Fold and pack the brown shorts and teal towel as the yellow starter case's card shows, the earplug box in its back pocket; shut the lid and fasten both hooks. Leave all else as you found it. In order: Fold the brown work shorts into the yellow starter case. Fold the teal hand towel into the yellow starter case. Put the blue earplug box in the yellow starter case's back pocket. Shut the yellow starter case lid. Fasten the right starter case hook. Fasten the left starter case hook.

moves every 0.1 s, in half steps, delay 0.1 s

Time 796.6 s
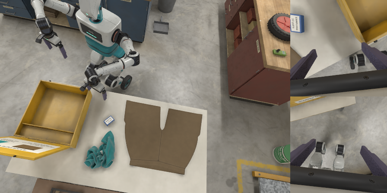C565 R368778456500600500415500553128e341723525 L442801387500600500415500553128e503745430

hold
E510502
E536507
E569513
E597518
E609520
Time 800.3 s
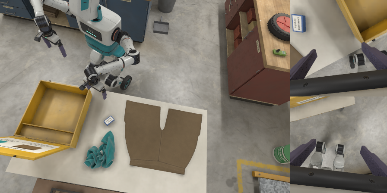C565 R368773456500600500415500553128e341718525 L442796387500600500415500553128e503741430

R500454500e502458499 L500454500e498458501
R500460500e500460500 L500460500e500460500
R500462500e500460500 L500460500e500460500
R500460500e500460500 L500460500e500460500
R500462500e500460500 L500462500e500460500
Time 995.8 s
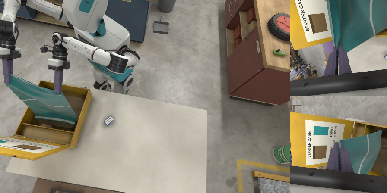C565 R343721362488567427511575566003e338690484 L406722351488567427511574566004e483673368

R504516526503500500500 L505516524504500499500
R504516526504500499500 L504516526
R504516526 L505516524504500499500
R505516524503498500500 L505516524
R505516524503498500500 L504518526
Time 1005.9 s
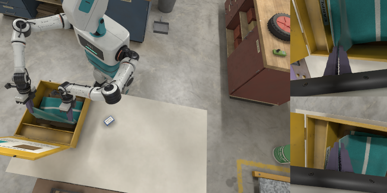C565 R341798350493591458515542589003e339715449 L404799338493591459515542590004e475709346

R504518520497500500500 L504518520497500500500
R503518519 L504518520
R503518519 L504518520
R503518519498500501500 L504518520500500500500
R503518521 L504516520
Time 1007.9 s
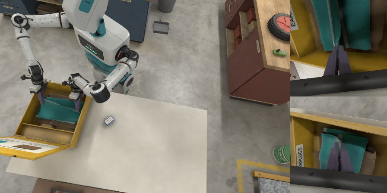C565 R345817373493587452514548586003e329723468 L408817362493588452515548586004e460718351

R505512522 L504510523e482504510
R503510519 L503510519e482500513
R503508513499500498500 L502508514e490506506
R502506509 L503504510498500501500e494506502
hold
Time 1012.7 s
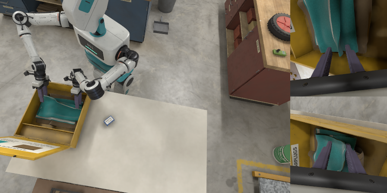C565 R344820380491585447514553584038e326726477 L407819370491585448514553584038e452720356

hold
R502500506504500499500 L501500507504500499500
R503500516509500498500 L503500516509500498500
R505496524513500497500 L505498524513500497500
R506494532519500497500e500494506 L505496530516500497500
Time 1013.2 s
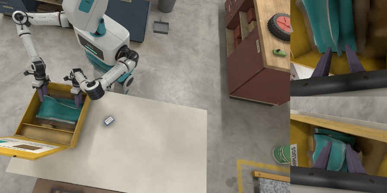C565 R344820381492586450514550585038e327725477 L408819371492587451514550585038e453720355

R504490529521500497500 L505492527519500497500
R503486521520500496500 L503486521521500497500
R503476513519500497500 L502478514519500497500
R503470510517500498500 L502472509516500497500
R501464507516500497500 L501466507516500497500
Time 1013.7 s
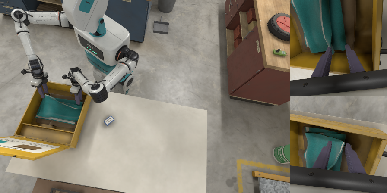C565 R346816388495594467516534593038e327721476 L409816378495594466515534593038e458719351

R501462507516500497500 L501462507516500497500e528478489
R501462504514500498500 L501460504514500498500
R501464504514500498500 L500462503513500497500
R503464503513500497500 L501464502513500497500
R500464500511500498500 L500466500511500498500
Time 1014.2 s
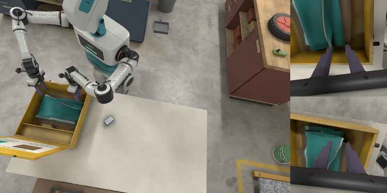C565 R346805390497598480516520597038e329716472 L409805380497598480516520597038e466714348

R499466498511500498500 L500466500511500498500
R500466497511500498500 L499466498511500498500
R499466496511500498500 L499466496511500498500
R499466496511500498500 L500466494511500498500
R499470493511500498500 L499470493511500498500
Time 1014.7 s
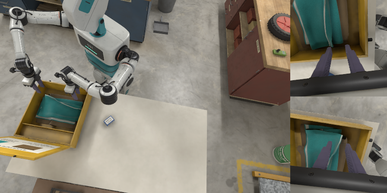C565 R346795390499600491516509598038e331712467 L409795379499600492517508598038e472712346

R499474493510500499500 L499474493509500498500
R499480496507500499500 L499480496506500498500
R499486498504500499500 L499486498504500499500
R499494498503500500500
hold
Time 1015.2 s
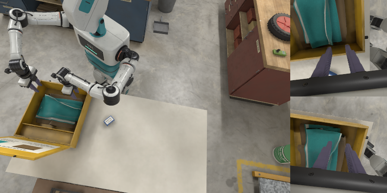C565 R346789388501600499517501599038e334709462 L408789378500600500517500599038e475712345

hold
L500500500
L500500500500500500462
L499504493
L494510484e500500500
L490518477
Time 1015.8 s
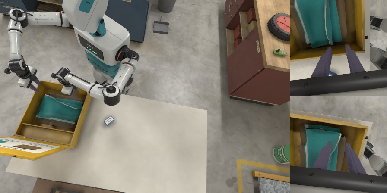C565 R346789388500600500516500599038e334709461 L408789377500600500517500599038e476712345

L488524471
L488532465
L486536462
L486538465
L487540469
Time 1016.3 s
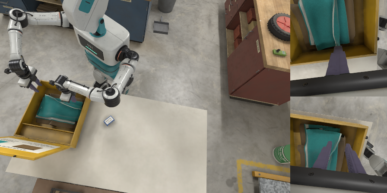C565 R346789388500600500516500599038e334709461 L405796369500600500517500599000e475716344

L489542472
L493542477
L493544482e494518500
L493544485e493516501
Re503492500 L495546488
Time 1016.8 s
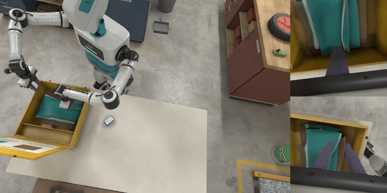C565 R346789388500600500517500599038e334709461 L403808362500600500517500599000e473723344

L495548491
L498544494
L499540496
L499530498
L499520498
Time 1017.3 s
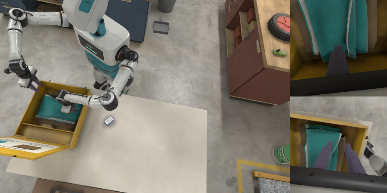C565 R346789388500600500516500599038e335708461 L402821360500600500517500599000e471729344

L500512500
L500504500
hold
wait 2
L500500503
L502500509
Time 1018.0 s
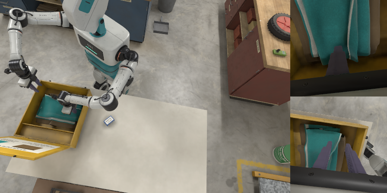C565 R346789388500600500517500599038e335708461 L401824359500600500517500599000e471731344

L502500514
L503500519500498500500
L504500523
L504498526
L505498527
